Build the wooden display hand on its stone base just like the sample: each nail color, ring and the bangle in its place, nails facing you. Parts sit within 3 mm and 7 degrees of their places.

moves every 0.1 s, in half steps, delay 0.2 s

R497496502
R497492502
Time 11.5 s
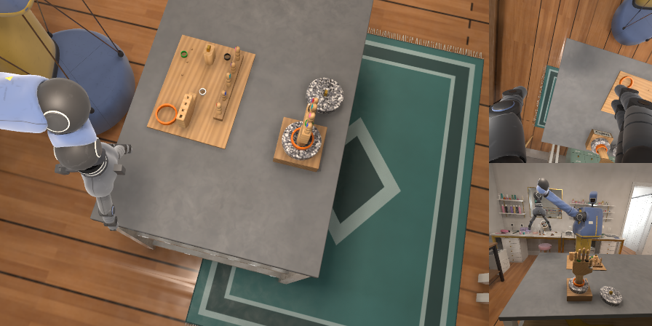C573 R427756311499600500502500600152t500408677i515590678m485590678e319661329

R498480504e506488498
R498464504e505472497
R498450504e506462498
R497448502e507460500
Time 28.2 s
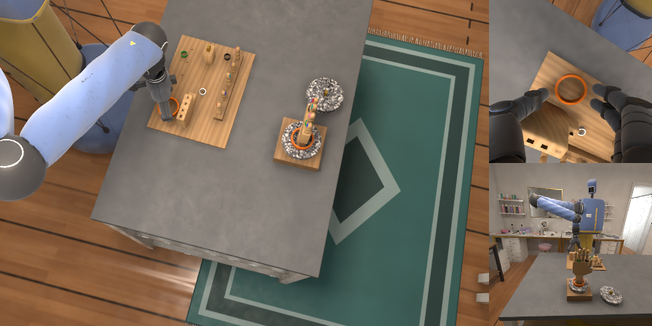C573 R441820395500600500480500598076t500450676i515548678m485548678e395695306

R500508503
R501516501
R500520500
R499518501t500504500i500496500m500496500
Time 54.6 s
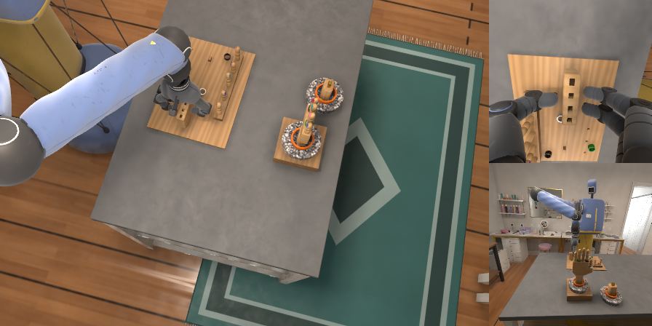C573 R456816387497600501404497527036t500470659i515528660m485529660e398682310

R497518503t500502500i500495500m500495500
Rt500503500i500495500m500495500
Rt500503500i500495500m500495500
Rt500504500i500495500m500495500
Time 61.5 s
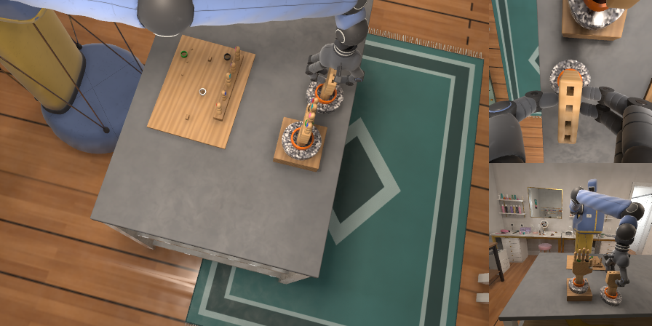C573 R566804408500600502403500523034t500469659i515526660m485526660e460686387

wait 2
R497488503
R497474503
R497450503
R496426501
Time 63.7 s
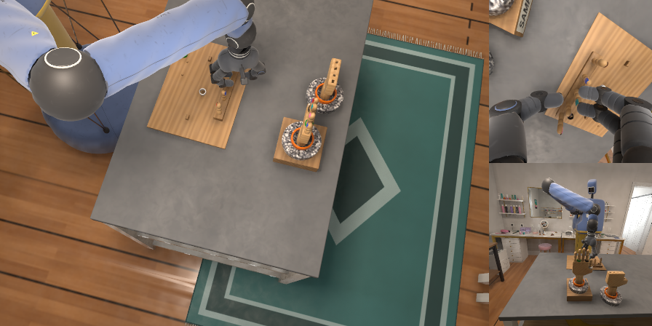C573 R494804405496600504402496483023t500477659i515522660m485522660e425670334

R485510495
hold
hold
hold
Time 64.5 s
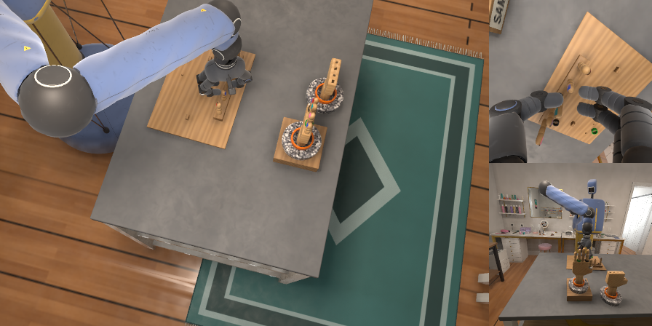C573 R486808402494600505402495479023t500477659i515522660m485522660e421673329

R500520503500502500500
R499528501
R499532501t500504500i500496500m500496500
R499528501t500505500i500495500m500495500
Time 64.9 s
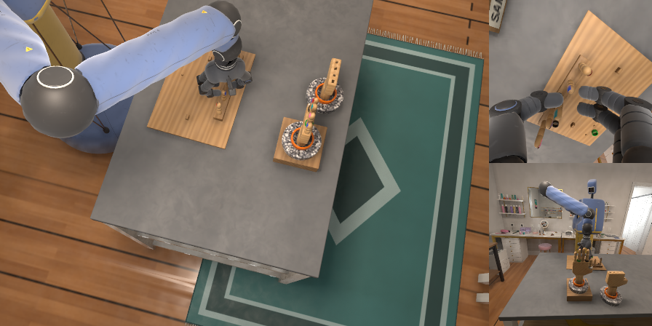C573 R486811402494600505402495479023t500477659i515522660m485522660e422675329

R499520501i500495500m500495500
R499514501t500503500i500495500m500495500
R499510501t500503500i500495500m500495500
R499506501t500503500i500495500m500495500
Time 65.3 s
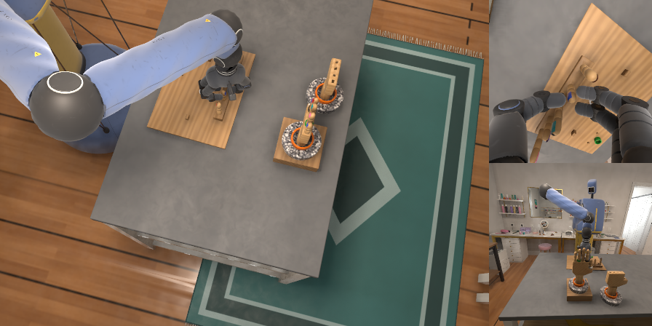C573 R486817402494600505402495479015t500481659i515518660m485518660e423679329

Rt500504500i500495500m500495500
Rt500504500i500495500m500495500
R497496503t500499500i500499500m500499500
Rt500500499i500499499m500499499
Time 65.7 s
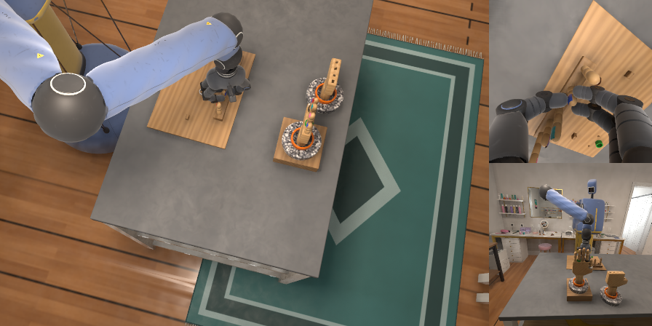C573 R486819402494600505402495479005t500485659i515512660m485512661e423680329

Rt500503498i500498498m500498498
Rt500503498
Rt500504498i500497498m500497498
R500494503e503498503
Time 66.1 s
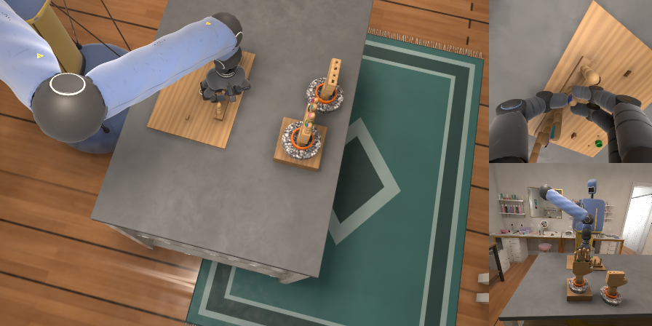C573 R486819402494600505402495479004t500485659i515511660m485511660e423680329

R500480503i500497499m500497499e500488503
R498462504500502500500e493482498
R505436506499508501500e492470500
R515416508497518500500e493464504
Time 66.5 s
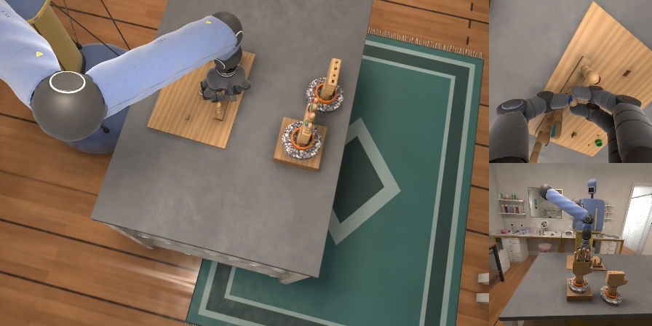C573 R486818402494600505402495479002t500486658i515510660m485510660e423679330

R539408516496544501500e506462519
R561414522494572503500e521474529
R577422524493586501500e534484540
R583432522493592501500e538490544
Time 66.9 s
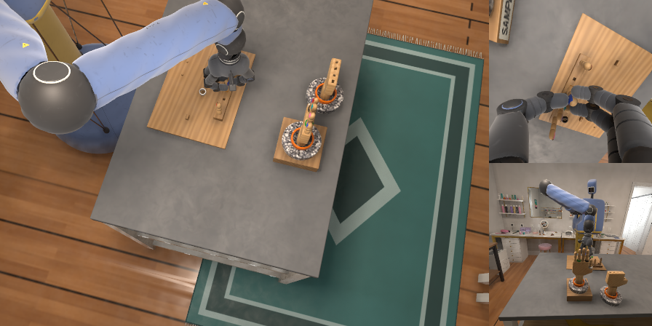C573 R491802403495600505400495497002t500486658i515510660m485510660e422671331

R586440519494594500500e540494547
R586444516494592497500e540474558
R586450511494592497500e540474561
R586452508494594497500e540478564
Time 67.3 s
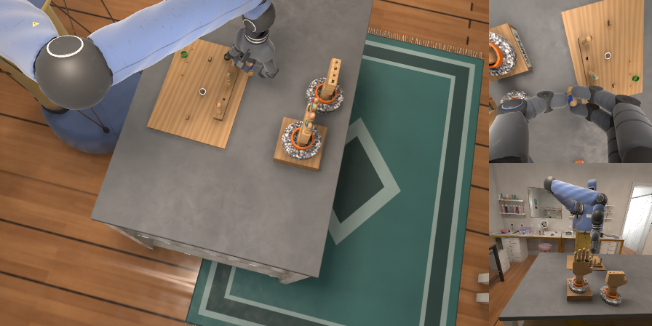C573 R509787408497600503422496562002t500486658i515510660m485510660e430667340

R586458502496594496500e538480565
R588460498497592494500e539496560
R588466495497592494500e540498564
R585472492497594494500e543504567
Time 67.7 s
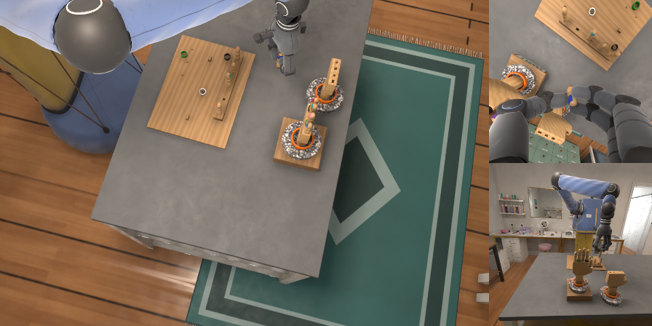C573 R529777409499600500482500598002t500486658i515510660m485510660e438660354

R585474489497594494500e540508570
R584480485499592493500e540516570
R579486482498588491500e540532564
R572496480498584491500e540548558
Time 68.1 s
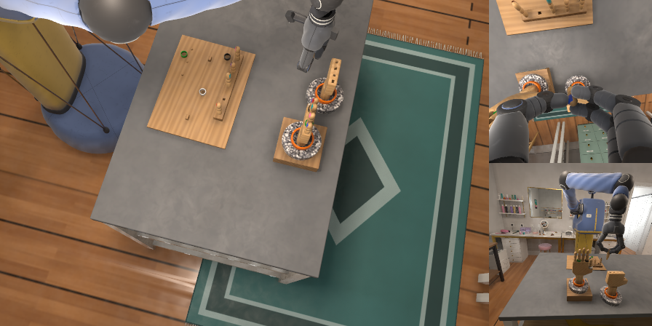C573 R549771407502600498552501586002t500486658i515510660m485510660e446660369

R556508481500572492500e536548548
R540518485499554493500e526532544
R523520490499530496500e517522533
R510516499499510496500
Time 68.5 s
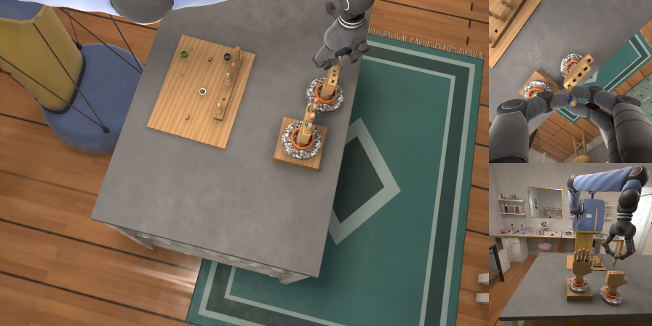C573 R565770402504600496592498539002t500486658i515510660m485510660e454667381

R500510500
R497502500499500499500
hold
R498498504
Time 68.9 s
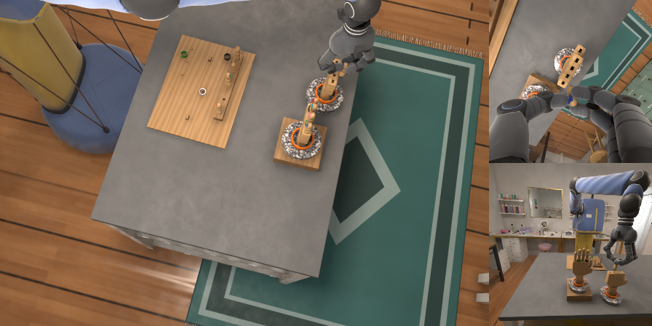C573 R569775401506600495597496525002t500486658i515510660m485510660e456669384

R497498503
R490498501501500499500
R483498499503502500500
R478504496506504500500
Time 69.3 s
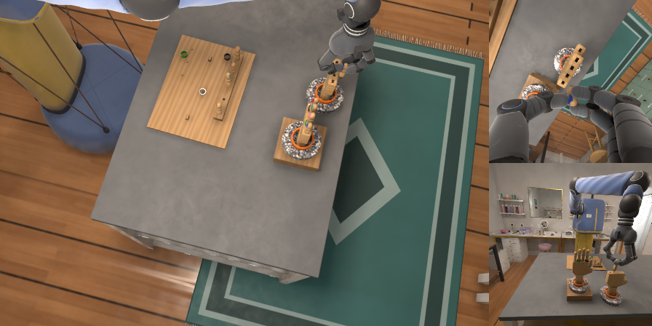C573 R569775401506600495597496525002t500486658i515510660m485510660e456669384

R478510496507504499500
R485512498
R491508502503500500500
R496504504
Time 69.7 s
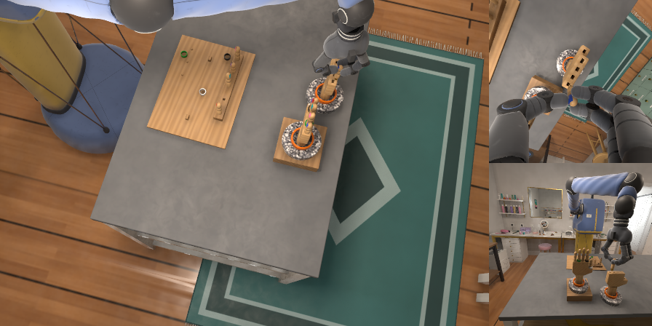C573 R565776400506600498597494523002t500486658i515510660m485510660e453669376

hold
hold
hold
hold
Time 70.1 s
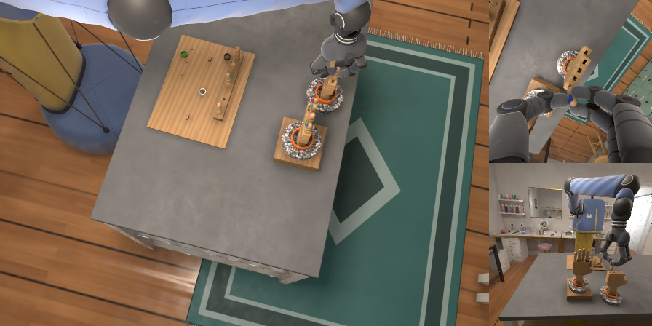C573 R564778400506600499597494523001t500486658i515510660m485510660e452670375

hold
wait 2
R497498503
R496500501
R496502501
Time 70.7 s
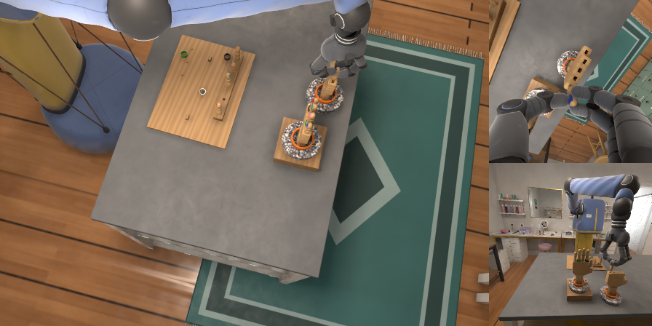C573 R564778399506600499597494523001t500486658i515510660m485510660e452670375

R497504503
R498504504
R497502503
R497502503
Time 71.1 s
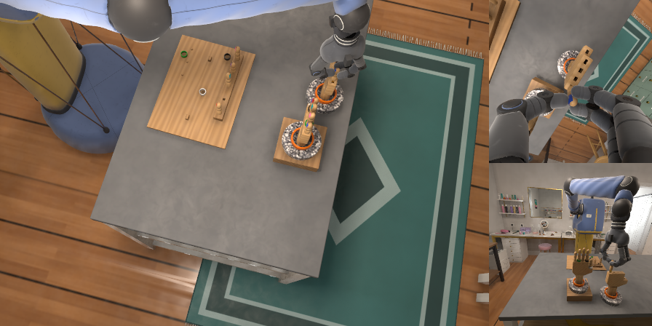C573 R564779399506600499597494523001t500486658i515510660m485510660e452671374

R497504503
R497506503
R497508503
R497508503
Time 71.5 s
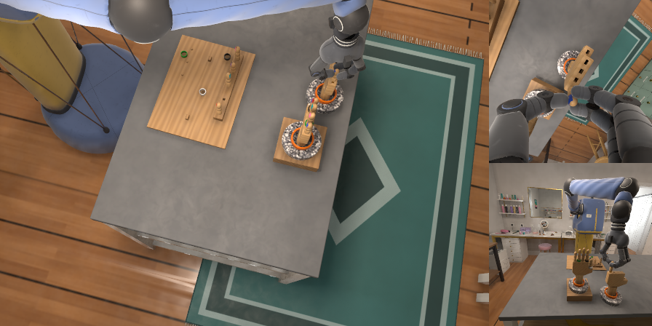C573 R564781399506600499597494523001t500486658i515510660m485510660e453672374

R499506501
R499502501
hold
hold
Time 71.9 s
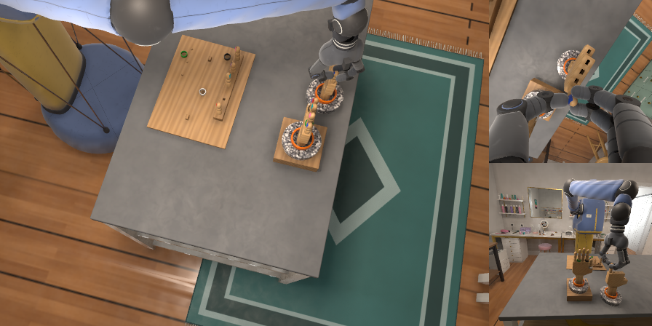C573 R564783399506600499597494523001t500486658i515510660m485510660e453673374

hold
Rt500501499i500500499m500500499
Rt500497500i500505500m500505500
Rt500494500i500508500m500508500
Rt500494501i500508501m500508501
Ri500505500
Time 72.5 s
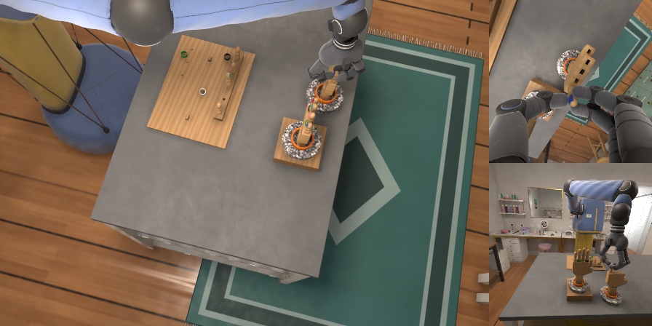C573 R564783399506600499597494523006t500484658i515513660m485512660e453673374

Rt500499500i500502500m500502500
hold
R497494503
R497482503
R494466505t500497500i500503500m500504500
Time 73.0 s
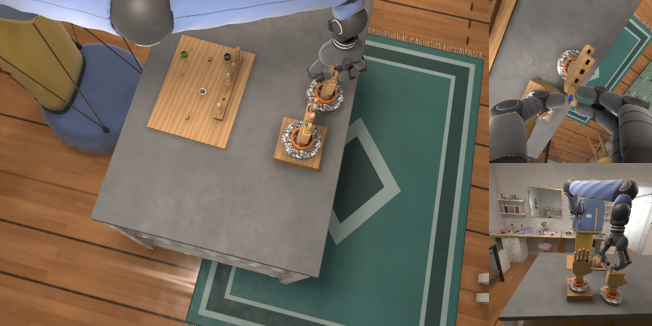C573 R564783399506600499597494523017t500480658i515519660m485518660e453673374

R481452512
R462452524e485468487
R429478541499502501500m500501500e476476465
R401510555e471492448
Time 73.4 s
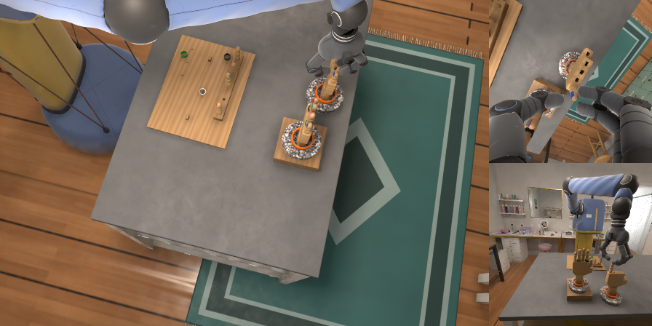C573 R561776401507600499597494523022t500478658i515521660m485522660e451670372

R393532561499500501500e474506448
R394538562499500501500e481514458
R394544562e487518468
R394548562500500503500
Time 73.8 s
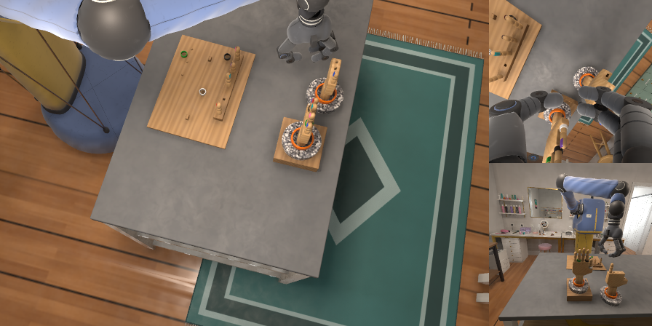C573 R541778412507600497597494522023t500477658i515522660m485522660e444665361

R394550562500500503500
R397552559498500504500e501530486
R401556558e505528493
R407554556499502501500e508528500
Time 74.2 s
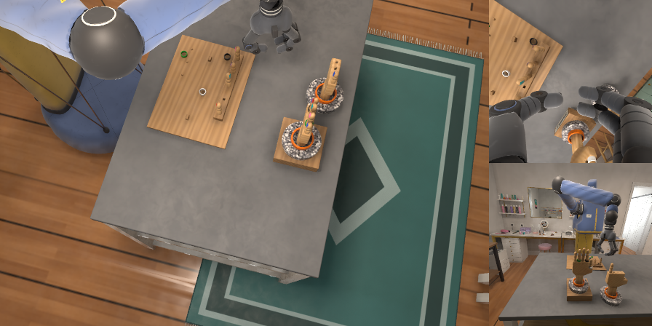C573 R518789425507600496597494522023t500477658i515522660m485522660e440669354

R420548546
R438540536500500503500
R461528522
R477518513
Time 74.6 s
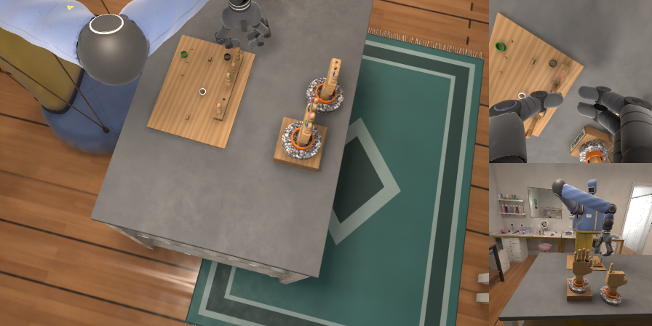C573 R499801435507600495598495521023t500477658i515522660m485522660e442674353

R488510508
hold
hold
R499496501
